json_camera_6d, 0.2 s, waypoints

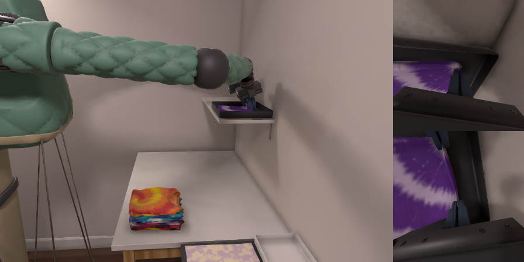R 270 -109 1339, 31 83 47, 94 -35 0, 3. L 255 -142 1466, 34 94 8, 94 -34 0, 3. Base. Camera 1472, 2 -96 -27
{"right": {"position": [0.270, -0.109, 1.339], "rotation": [-0.166, -0.444, 0.881, 0.937, -0.348, 0.001], "gripper": 0.003}, "left": {"position": [0.255, -0.142, 1.466], "rotation": [-0.021, -0.075, 0.997, 0.942, -0.336, -0.005], "gripper": 0.003}, "base": [0.000, 0.000, 0.000]}

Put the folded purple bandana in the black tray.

{"right": {"position": [0.271, -0.109, 1.339], "rotation": [-0.166, -0.443, 0.881, 0.937, -0.348, 0.002], "gripper": 0.019}, "left": {"position": [0.256, -0.143, 1.466], "rotation": [-0.022, -0.075, 0.997, 0.942, -0.336, -0.004], "gripper": 0.019}, "base": [0.000, -0.001, 0.000]}
